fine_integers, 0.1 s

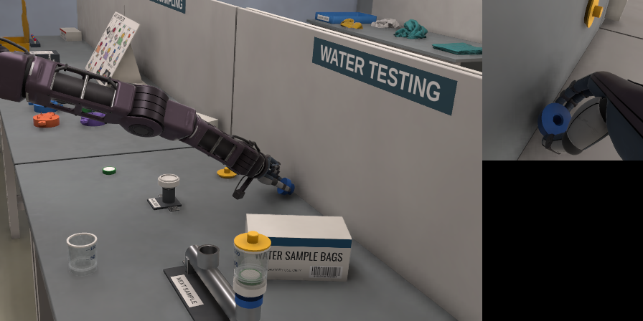R 723 -320 31, 77 -36 -53, 37 92 -9, 38, tips 13 13 104, 20 64 105, 5 63 105, -8 34 52, -18 33 47. Base. Camera -270 -1314 607, 61 71 -35, 77 -64 5
72255,-32028,3088,3555,21171,-3267,3804,1302,1265,10440,2005,6375,10505,505,6282,10525,-799,3368,5219,-1765,3291,4728,0,0,0

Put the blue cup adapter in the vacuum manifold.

71036,-31615,5263,3619,21211,-3265,2300,1343,2094,10313,1982,6012,10482,502,5780,10421,-801,3371,5080,-1714,3340,4535,1,2,0
